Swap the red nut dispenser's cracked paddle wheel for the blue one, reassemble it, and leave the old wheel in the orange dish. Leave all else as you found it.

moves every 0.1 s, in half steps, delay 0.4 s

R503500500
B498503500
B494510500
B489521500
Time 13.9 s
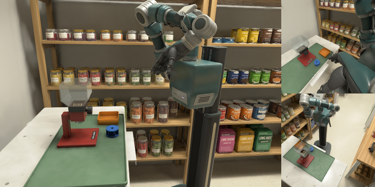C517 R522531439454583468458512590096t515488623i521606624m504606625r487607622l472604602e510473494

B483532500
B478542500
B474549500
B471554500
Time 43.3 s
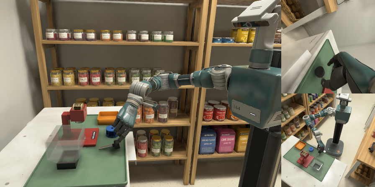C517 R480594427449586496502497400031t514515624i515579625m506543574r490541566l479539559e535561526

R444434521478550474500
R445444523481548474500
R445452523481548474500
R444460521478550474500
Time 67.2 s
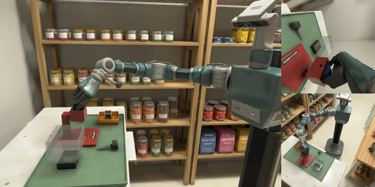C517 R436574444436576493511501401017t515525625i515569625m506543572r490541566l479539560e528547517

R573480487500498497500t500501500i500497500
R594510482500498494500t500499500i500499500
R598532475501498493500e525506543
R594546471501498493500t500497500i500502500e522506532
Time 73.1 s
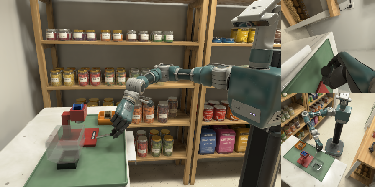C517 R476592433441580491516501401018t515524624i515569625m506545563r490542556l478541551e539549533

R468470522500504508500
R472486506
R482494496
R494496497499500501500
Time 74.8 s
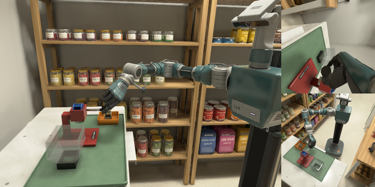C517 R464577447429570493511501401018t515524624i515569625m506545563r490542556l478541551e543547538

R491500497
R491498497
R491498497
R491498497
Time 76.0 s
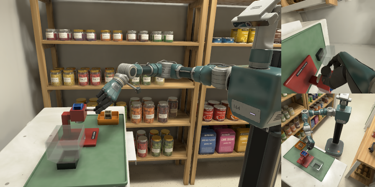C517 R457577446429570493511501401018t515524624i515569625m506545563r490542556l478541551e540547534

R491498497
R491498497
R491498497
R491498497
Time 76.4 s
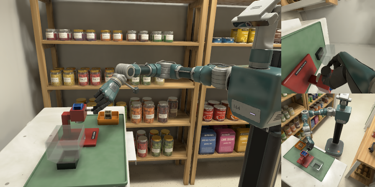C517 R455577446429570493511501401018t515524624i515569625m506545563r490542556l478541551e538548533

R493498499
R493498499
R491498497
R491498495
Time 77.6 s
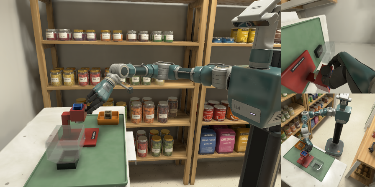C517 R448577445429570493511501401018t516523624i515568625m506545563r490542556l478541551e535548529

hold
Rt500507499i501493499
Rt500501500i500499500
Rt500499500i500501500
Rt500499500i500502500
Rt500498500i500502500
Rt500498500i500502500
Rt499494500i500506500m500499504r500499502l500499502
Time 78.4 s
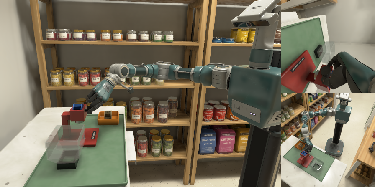C517 R449577445429570493511501401021t516522625i515570626m506545563r490542556l478541551e535548529

Rt499496500m500499506r500498506l501498505
Rm500500506
Rm500500506
R508496500t500497500i500504500m500500505r500500502l500500502
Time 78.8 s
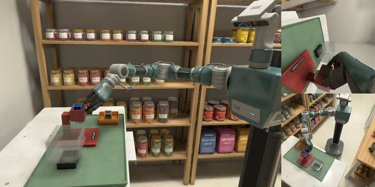C517 R448577445429570493511501401025t516519625i515573626m506544564r490542557l478541552e535548529

R516488501t500496500i500504500m500500504r500500502
R524476501l500500502
R531468502t500492500i500507500m500500501r500500502
R534470502t500496500i500504500r500500502l501500502
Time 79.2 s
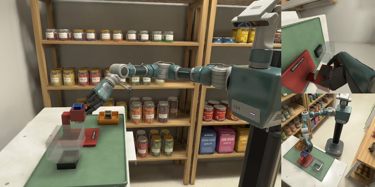C517 R449577445429570493511501401030t515516625i515578626m506544572r490540562l479539556e535548529

R527476501t500492500i500508500r500500502
R516484501t500493500i500507500
hold
R504498498
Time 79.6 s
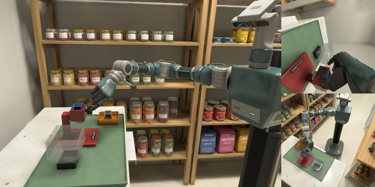C517 R454571446429570493511501401040t515509625i515585626m506544574r490540565l478539559e538547532

hold
hold
Rt500499500i500502499m500500501
Rt500491499i501511497m499503511r500500504l500500501
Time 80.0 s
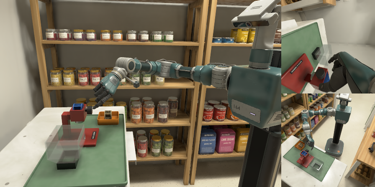C517 R456569446429570493511501401051t515502625i515591626m506544574r490540566l479539559e539546533

Rt500477495i503525491m498521532r499507526l500499512
Rt500468487i505528488m498561539r496541547l497516538
Rt500472484i505524487m499574523r495576538l493557541
Rt499484487i503515489m500564500r498575513l490583511
Rt499493492m500531491l493568485
Rt500498497m500513495r503518493l498533479
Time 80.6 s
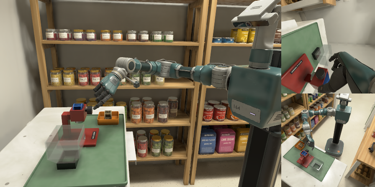C517 R456569446429570493511501401081t515486622i517609620m505554598r490542583l479537568e539546533

Rr501511494
R503498494497504497500l500503497
R501498484493512490500
R499498472488524483500
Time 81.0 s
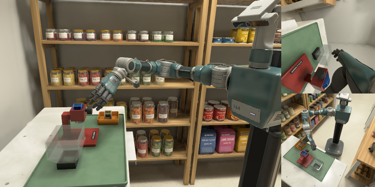C517 R456570446429570493511501401096t515464607i521629607m504628609r486622609l469620589e539546533

R499500460482534475500
R499498455478540471500
R497498453477542472500
R496500455477544472500i500500501m500499500
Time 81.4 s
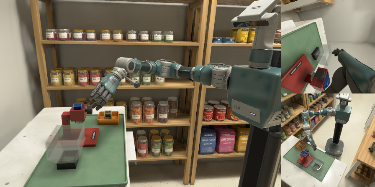C517 R456570444432573494505497400096t515464607i521629607m504631608r487630605l469624584e537546531

R495502453477544470500e473496458
R492500454475542468500t500501501i500499501m500499501r500499501l501500500e473492455
R487500452477542470500m500499501l501500500
R483500454475544471500i500499501m500499500r500498502l500499501
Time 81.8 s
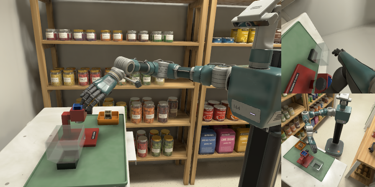C517 R455570435447585499474483405096t515464607i521629607m504631608r487630604l469624584e531546523

R480500454475544471500t500504503i500498502m500499500
R478502454477542470500t500503503i500497503m500497503r500497503l501498503
R473502453477542470500t500502502i500499501m500499501
R470502453477542470500t500499500i500498502m500499501l501500500
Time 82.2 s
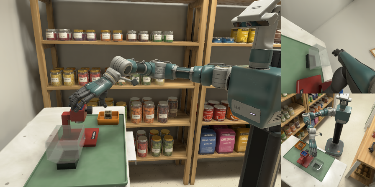C517 R453571425467594497442478422096t515465607i521628608m504629609r487630605l470624585e525545513

R469502454478544471500t500502502m500498501r500497502l501498502
R468502456477542472500t500502501i500497502m500499501r500495504l501497503
R468502456478542474500t500500501i501497502m500499501r500498501l501498502
R472504463481536476500t500504503i501495504m500496504r500497503l500498502
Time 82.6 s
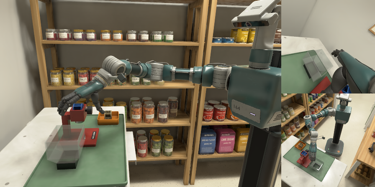C517 R447572415487598487416482449096t515468610i521626610m504627611r487627608l471621588e520545499

R481502471485526483500
R490500482491516489500t500504502m500495504
R498498493496508496500t500501500i500498501m500499500l500501499
Rt500504502i500496502m500499500
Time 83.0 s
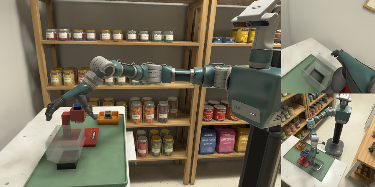C517 R440573406501596473402495479096t515469611i521623613m504626612r487623611l472617592e518545484

R503498500t500501501i499500500m500499501
Rt500499499i500499500m500499501
Rt500502501i500498501m500497501
R504504498t500501501i500499501m500498502r500498501l500499501
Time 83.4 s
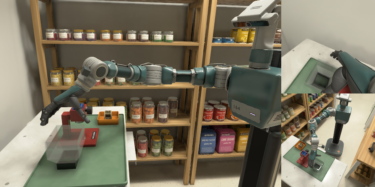C517 R438573402505594466401501490096t515473614i521619616m504621615r487621613l472616593e517544480

R503516500t500503502i500499501m500499501
R501530499499500501500t500501501r500497502l500499501
R501538499t500503501i500499500m500499500e499514501
R501536499t500509504i500495502m500497501
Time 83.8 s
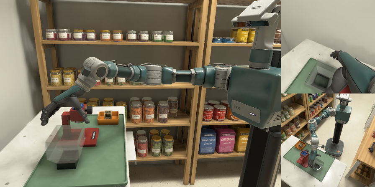C517 R438573402504594466401501490096t515475615i521617617m504619616r487621613l472616593e517545480

R503528500t499500500i500501500m499500500
R504520498t500504502i500498501m500499501
Rt500495498i500503499m500500501
hold
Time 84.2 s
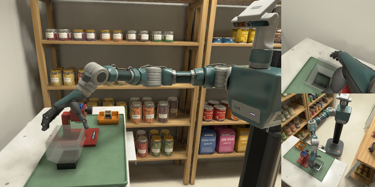C517 R437580402504594466401501490096t515478617i521616617m504618618r487618615l472615594e517547481

Rt500497499i500500501m500499501r500497502l500498502
R504498498t500503502i500495503m500495503r500494503l500495504
Rm500495503r500494503
Rt500504502i500494503m500495503r500495503l500496503
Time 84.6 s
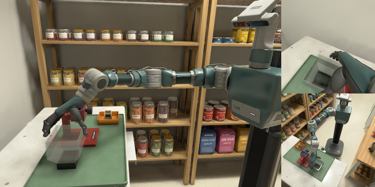C517 R437583402504594466401500490096t515479618i521616618m504617619r487618615l472615594e517549482

Ri500496503m500495503r500496503l500496503
Ri500496503m500495503r500496502l500496503
Rt500503502i500494503m500495502r500495502l500494504
Rt500504502i500493502m500495501r500495501l500498502
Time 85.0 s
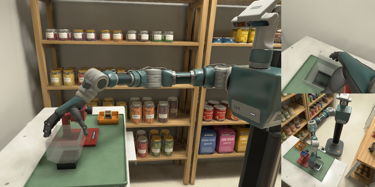C517 R438583402504594466401500490096t515480619i521612620m504613622r487612618l472610598e517549482

Rt500505503i500498501m500495501
Rt500505502m500495500r500495500
Rt500500499i500502499m500495500r500495500
Rt500508502i500497501m500498500l500499501
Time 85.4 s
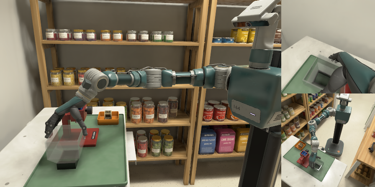C517 R437583402504594466401500490096t515483621i521607624m504607625r488607621l472606602e517549482

Rt500528505i499487503m500494501r500496501l500498501
Rt501548503i499477504m500488501r500494501
Rt501554500i499474504m500484501r500491501
Rt500554500i500473504m500482500
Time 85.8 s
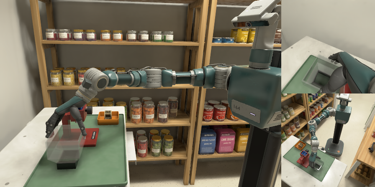C517 R437583402504594466401500489096t515485621i521606624m504602625r488602621l472605602e517549482

Ri500472504m501482500l500499500
Rt498553500r501490502
Rl500501500
hold
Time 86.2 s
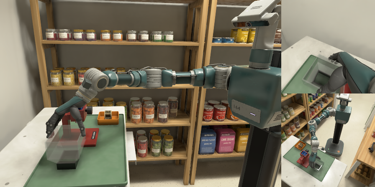C517 R438583402504594466401501489096t517489623i521604624m503603625r487603621l472604602e517549482

R504500498t497552501i500474504m501483500r501492501
R504484498t496547502i500477504m501485500l500499501
R503460500t496543503i500479504m500486501r501493501l500498501
R503428503t497541504i499481504
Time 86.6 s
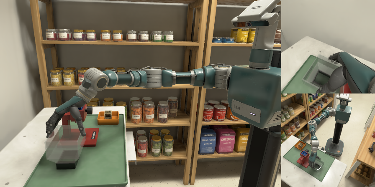C517 R438583402504594466401501490096t517488623i521604625m504603625r487602621l472605602e517549481

R503406511t498539504m500487501l500498501
R503396520t498538504i500483504l500497502
R504392528t498538504m501489500r501494501e503446500
R502392532t498537504l499498501e504444498
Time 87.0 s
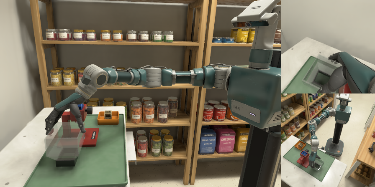C517 R437576402504594466401501490096t515487623i521603625m504602625r488602621l472604602e517546481

R501392537i500483504l499499501e506444494
R501402545
R500414561t498536505i499484504l499498501
R498442584
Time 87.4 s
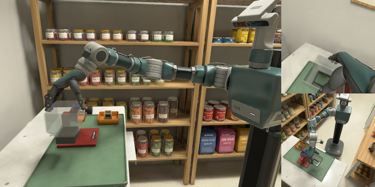C517 R437553408504594466401500490096t515487623i521604625m504602625r488602621l472604603e518535482

R497474599501500499500
R496500603
R497512593i500486503m500492500r500496501
R500514569t498537505e507510548
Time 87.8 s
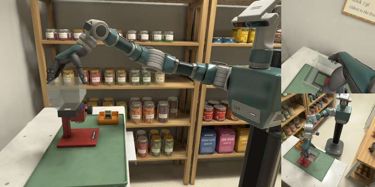C517 R437536421504594466401500490096t515485622i521603625m504601626r488601622l472603603e520527486

R501510545
R502502521r501497500
R503500506
hold
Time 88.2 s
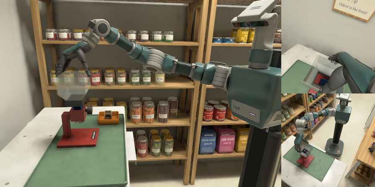C517 R436538441505594466401501490096t515485622i521603625m504601626r487601622l472603603e521529499

hold
R509506508493500504500
R516516518486500509500
R518520522486500509500
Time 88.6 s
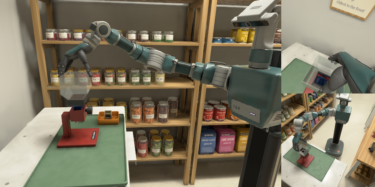C517 R435539443505594466401501490096t515485622i521603625m504601626r488601622l472603603e522530501

R516514518487498507500
R511510505492498506500
R506508500m501491500r500496501l499500500
R503502494
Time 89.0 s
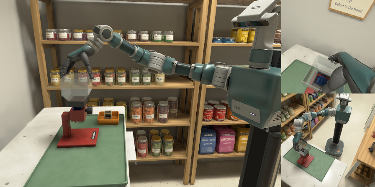C517 R437542446500592460401496490096t515485622i521603625m504601626r488601622l472603603e524535509

R501500493
R498498490
R497498489
R498498490501500499500
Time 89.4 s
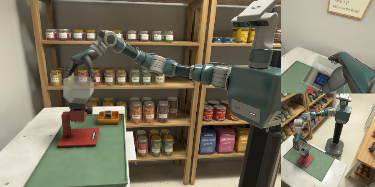C517 R438544447498590456401493489096t514485622i521603625m504601626r487601622l472603603e526538513

R500500492
R498502490506500497500
R495504490508500494500t499537505i500487503l499501500
R495506490510500493500
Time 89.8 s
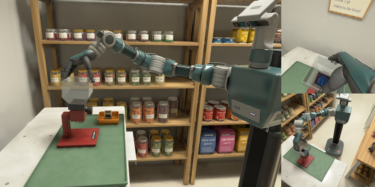C517 R437544445499590457401494489096t514485622i521603625m504601626r487601622l472603603e525538511

R498508493510500493500
R500506497l499503498
R503504500503500500500
Rt500537505l501500500
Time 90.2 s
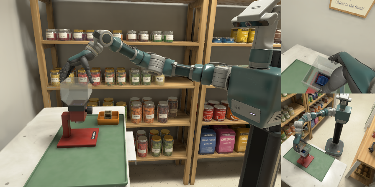C517 R436545444503592461401499489096t514485622i521603625m504601626r487601622l472604602e523536506

hold
hold
R503512497
R503520497i499486503r501496501l500499501
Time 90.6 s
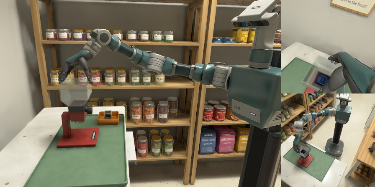C517 R435546444504593464401501489096t514485622i522603625m504601626r487601622l471606601e522535504

R503528500
R501536499
R501544499t500537505i499484503r500497500l499498501
R500548500
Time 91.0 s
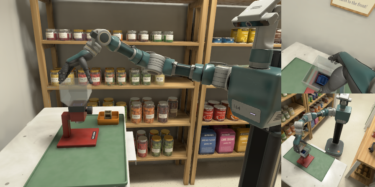C517 R435546444504593463401500489096t515485622i522603625m504601626r488601622l472605602e522535504

hold
R501548496t499538505r499496501l499497502
hold
hold
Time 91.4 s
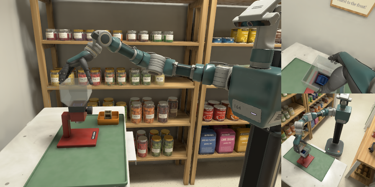C517 R435546444503593463401499489096t517485622i523604625m505601625r488601622l473604602e522536504

R501532496
R501516496
R503504494
R504494496
R504492496
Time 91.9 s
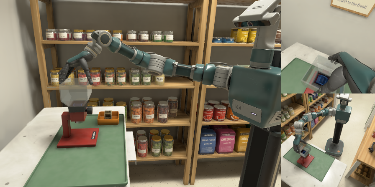C517 R435546444504593463401499488096t518485622i523604625m505601625r488601622l473603603e522536504

hold
hold
R506496500t503538505
hold
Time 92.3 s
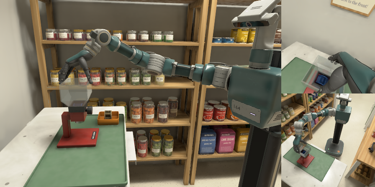C517 R435546444505593464401501489096t515485622i521602625m504600626r487600622l472602603e522535503

R504496498500500500500
hold
R504496498
hold
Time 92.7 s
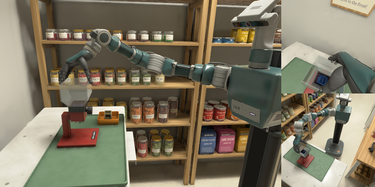C517 R435546444505593464401500489096t516485622i521603625m504600626r487601622l472602603e522535504

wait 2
R504498498t502526505i500490502m500494500r500498500l500499500
Rt501507502i500497501m500498500r500499500
Rt500499500i500501500m500501500r500501500l500501500
Ri500502499m500502500r500502500l500502499
Rt500499499i500503499m500503500r500503500
Rt500498499i500503499m500503500r500503500l500502499
Rt500494496i500508496m500508497r500509497l500505497
Rt499496497i500508495m500510496r500510496
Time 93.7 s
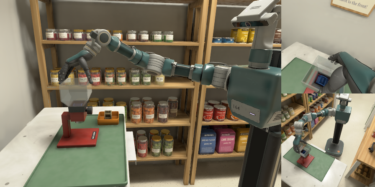C517 R435546444504593464401500489096t516483621i521604625m504602626r487602622l472603603e522535504

Rt499500499i500506496l500504497
Rt501503501i500506496l499503497
hold
Rt500501500i500506497l499504497
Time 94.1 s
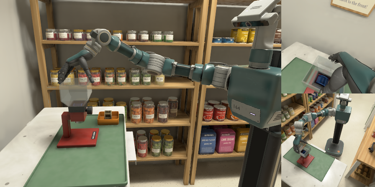C517 R435545444505593464401501489096t516478618i521608623m504610623r487610620l472607600e522535504

Rl500503498
hold
R504494498t500499499i500504497m500501499r500502499l500503498
R504480498t499496497i500509494m500504497r500504497l499504496
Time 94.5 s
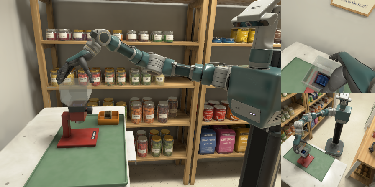C517 R435546444505593464401501489096t516481619i521610622m504613622r487613618l472608600e522535504

R504460498t500499499i500506496m500501499r500501499l499501499
R511442500t500496498i501510493m500505496r500505496l500505496
R523432499i501503497m500501499r501502499l500503497
R544432503t498493496i500508493m500507495r501507495l500506495
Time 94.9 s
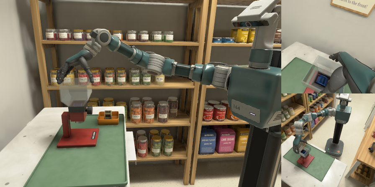C517 R435544444505593464401501489096t515479618i521612622m504615620r487615617l472612597e522534503

R564440505t498493496i500508493m500506496r500506495l499505496
R567450508t500494496i500507493
R558458506501500499500i500503497l499505495
R542470502t501499499m500501499l499504496
